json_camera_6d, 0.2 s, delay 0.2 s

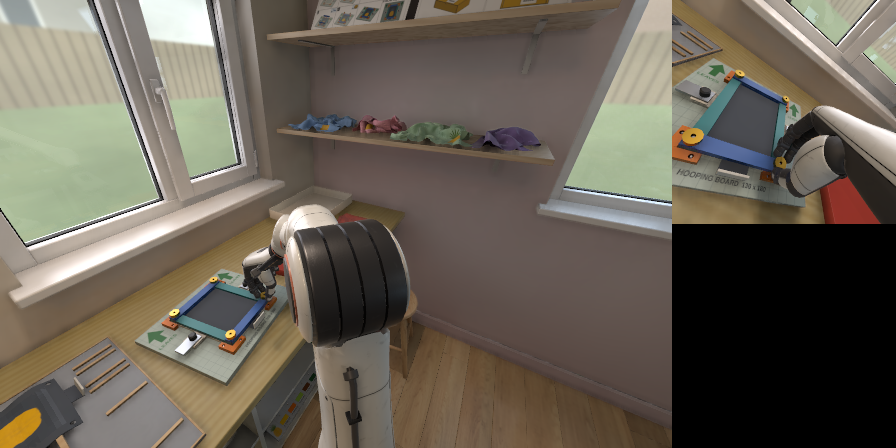R -228 219 816, 0 87 49, -81 -29 51, 16, tips 21 47 176, 34 84 178, 9 86 178, -14 57 90, -30 56 82. Base. Camera 1452, 0 -87 -49
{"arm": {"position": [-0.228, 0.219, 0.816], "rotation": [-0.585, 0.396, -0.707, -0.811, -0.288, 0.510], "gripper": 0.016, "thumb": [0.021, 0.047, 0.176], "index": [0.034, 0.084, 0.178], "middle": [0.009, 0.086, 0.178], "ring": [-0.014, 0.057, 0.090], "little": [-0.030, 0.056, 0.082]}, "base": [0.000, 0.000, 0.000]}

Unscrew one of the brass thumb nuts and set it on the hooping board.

{"arm": {"position": [-0.226, 0.226, 0.805], "rotation": [-0.586, 0.395, -0.707, -0.810, -0.287, 0.512], "gripper": 0.000, "thumb": [0.024, 0.073, 0.167], "index": [0.032, 0.072, 0.173], "middle": [0.008, 0.072, 0.172], "ring": [-0.014, 0.058, 0.084], "little": [-0.030, 0.058, 0.076]}, "base": [0.000, 0.000, 0.000]}
